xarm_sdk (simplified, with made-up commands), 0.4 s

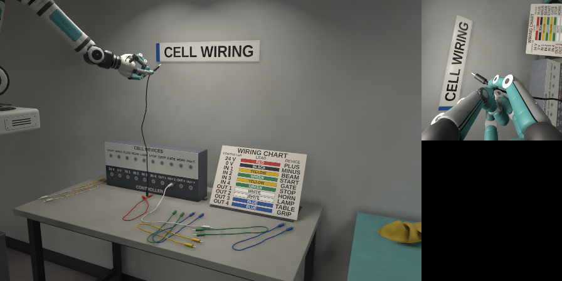R 575 -319 627, 83 -49 -26, 12 61 -78, 16, tips 0 29 98, 5 -4 142, -7 -11 122, -5 3 142, -26 -8 109. Base. Camera -720 -1227 643, 89 42 -20, 43 -90 1
arm.set_servo_cartesian([575.3, -318.6, 626.7, -108.1, 34.4, -131.1])
arm.set_gripper_position(84)
arm.move_thumb(0.0, 28.5, 98.0)
arm.move_index(5.2, -4.3, 142.3)
arm.move_middle(-7.0, -10.7, 122.0)
arm.move_ring(-5.0, 3.2, 142.4)
arm.move_little(-25.6, -8.3, 108.5)
base.move(0.0, 0.0, 0.0)

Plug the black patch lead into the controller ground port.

arm.set_servo_cartesian([575.2, -318.5, 626.8, -108.1, 34.5, -131.1])
arm.set_gripper_position(83)
arm.move_thumb(0.0, 27.6, 99.9)
arm.move_index(-2.3, 0.6, 136.7)
arm.move_middle(-9.3, -13.1, 118.3)
arm.move_ring(2.0, -3.4, 136.4)
arm.move_little(-25.7, -8.3, 108.5)
